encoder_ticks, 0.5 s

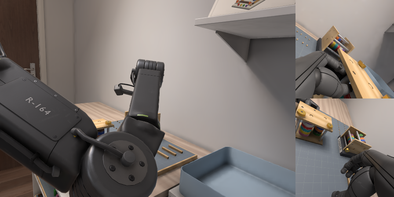R joints 32 50 -22 114 -112 80 173, 493 -223 190, 0 0 -100, 71 70 0, 37, tips 13 15 105, 17 64 105, 3 64 105, -11 64 102, -23 66 91. L joints 7 27 -21 90 117 -39 -3, 496 78 101, -8 -100 -5, -100 8 0, 2, tips 13 -31 105, 21 -47 106, 5 -45 106, -8 -34 56, -18 -33 50. Torso joints 729. Base. Camera 52 -617 401, 75 63 -20, 65 -76 6
2409,2614,1801,3350,776,2960,4013,37,13,15,105,17,64,105,3,64,105,-11,64,102,-23,66,91,2130,2354,1814,3072,3380,1601,2013,2,13,-31,105,21,-47,106,5,-45,106,-8,-34,56,-18,-33,50,729,0,0,2048

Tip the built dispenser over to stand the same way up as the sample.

2408,2615,1801,3351,776,2960,4013,37,13,14,105,17,64,105,3,64,105,-11,64,102,-23,66,91,2157,2416,1745,3145,3277,1681,2123,0,15,-53,95,17,-33,100,4,-34,100,-9,-34,53,-18,-33,48,729,0,0,2048
